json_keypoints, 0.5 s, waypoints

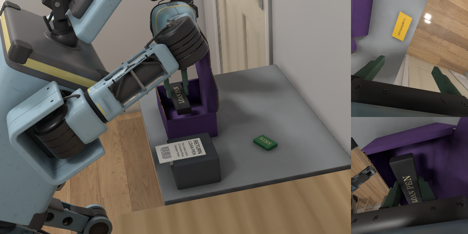R 434 16 86, -5 -31 -95, 99 -14 0, 40. L 547 243 131, 0 0 -100, 0 100 0, 110. Base. Camera 50 -1361 854, 22 83 -51, 94 -32 -11
{"right": {"points": [440.4, 52.9, 199.6, 405.0, 19.9, 85.8, 463.9, 11.3, 85.5]}, "left": {"points": [546.8, 243.0, 251.0, 546.7, 308.0, 131.0, 546.9, 178.0, 131.0]}, "base": [0.0, 0.0, 0.000]}

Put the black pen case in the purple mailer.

{"right": {"points": [440.2, 52.7, 145.3, 406.6, 19.5, 31.5, 462.1, 11.4, 31.3]}, "left": {"points": [546.9, 243.0, 250.9, 546.8, 308.0, 130.9, 547.0, 178.0, 130.9]}, "base": [-0.2, -0.1, 0.000]}
